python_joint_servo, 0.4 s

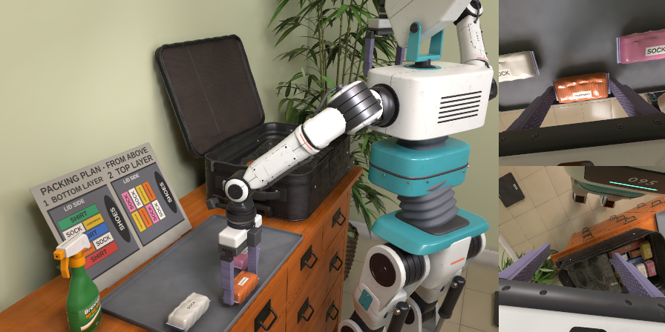R joints 143 28 -92 102 141 -101 78, 293 -86 452, 0 0 -100, 0 100 0, 128. L joints 69 138 -114 105 -83 50 -7, 12 624 32, 0 1 -100, 53 -85 0, 111. Torso joints 387. Base. Camera -805 1087 687, 81 -48 -35, -51 -86 0
right.servo_j([2.493, 0.487, -1.613, 1.778, 2.458, -1.765, 1.367])
right.gripper.move(0.128)
left.servo_j([1.201, 2.404, -1.984, 1.838, -1.444, 0.865, -0.115])
left.gripper.move(0.111)
torso.move(0.387)
base.move(0.000, 0.000, 0.000)

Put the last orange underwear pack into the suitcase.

right.servo_j([2.493, 0.487, -1.613, 1.777, 2.458, -1.766, 1.366])
left.servo_j([1.129, 2.478, -1.834, 1.913, -1.387, 0.960, -0.135])
left.gripper.move(0.102)
